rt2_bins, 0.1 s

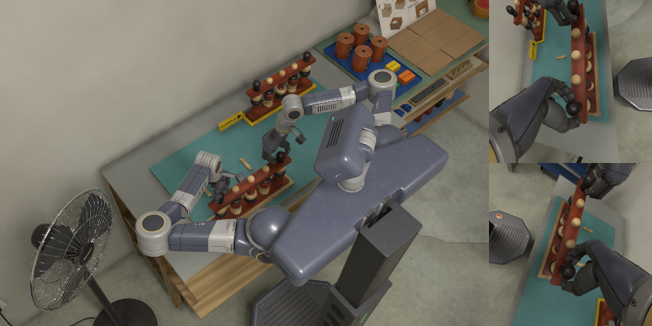R 413 -139 221, -10 -33 -94, 28 90 -34, 39, tips 15 20 124, 24 74 125, 6 74 125, -10 39 64, -22 39 58. L 416 135 221, -18 29 -94, -48 81 34, 40, tips 16 -19 124, 23 -74 125, 6 -74 125, -10 -40 64, -22 -39 59. Base. Camera -302 617 1650, 44 -36 -82, -63 -78 1

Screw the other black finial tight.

0 127 128 128 128 128 169 150 128 128 128 128 128 128 128 128 128 128 128 128 128 128 128 129 128 128 128 128 169 150 128 128 128 128 128 128 128 128 128 128 128 129 128 128 128 128 128 128
